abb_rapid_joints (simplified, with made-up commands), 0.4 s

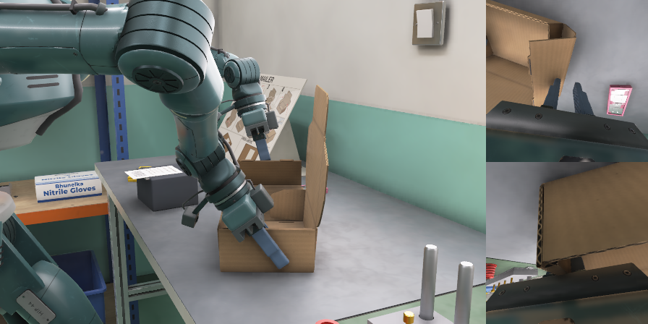R joints 91 17 -124 108 40 -66 114, 477 -53 26, 58 0 -81, 2 100 2, 13. L joints 94 61 -107 111 83 -57 51, 470 233 102, 25 -22 -94, 4 98 -21, 25. Torso joints 339. Base. Camera 429 -825 358, -1 97 -22, 100 1 -1
T_ROB_R: MoveAbsJ [91.3,17.2,-124.4,107.7,40.2,-65.5,114.2], v10, fine, tool0;
T_ROB_R: g_MoveTo 12.8;
T_ROB_L: MoveAbsJ [93.5,60.7,-106.9,111.0,82.8,-57.5,51.4], v10, fine, tool0;
T_ROB_L: g_MoveTo 25.4;
Set_torso [339.4];
Set_base [0.0,0.0,0.0];

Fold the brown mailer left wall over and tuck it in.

T_ROB_R: MoveAbsJ [89.8,16.6,-125.5,106.9,37.3,-66.0,115.8], v20, fine, tool0;
T_ROB_L: MoveAbsJ [95.5,49.9,-109.9,116.6,63.7,-64.3,72.9], v150, fine, tool0;
T_ROB_L: g_MoveTo 39.9;
Set_torso [340.4];
Set_base [0.0,-0.1,0.0];
